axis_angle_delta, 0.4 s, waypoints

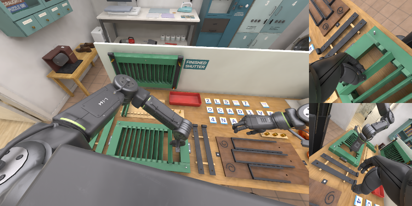R 369 -338 232, 0 0 -100, 4 100 0, 40, tips 13 13 104, 20 66 105, 5 66 105, -8 34 56, -18 33 50. L 291 -52 66, -9 55 -83, -12 82 56, 3, tips 13 -31 104, 19 -46 106, 6 -46 105, -8 -35 47, -18 -35 42. Base. Camera 124 13 689, 56 13 -82, 22 -98 0

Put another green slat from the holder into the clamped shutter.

right position: 0.0 0.0 0.0; rotation: -0.23 -0.22 -0.95 0.8; gripper: 4.0; thumb: 0.0 0.1 0.0; index: 0.0 0.0 0.0; middle: 0.0 0.0 0.0; ring: 0.0 0.0 0.0; little: 0.0 0.0 0.0
left position: 0.0 0.0 -0.9; rotation: 0.26 -0.82 -0.51 1.2; gripper: 0.0; thumb: 0.1 -1.1 -0.4; index: -0.1 0.7 -0.2; middle: -0.1 0.6 -0.3; ring: 0.0 0.1 0.1; little: 0.1 0.1 0.1
base: 0.0 0.0 0.0
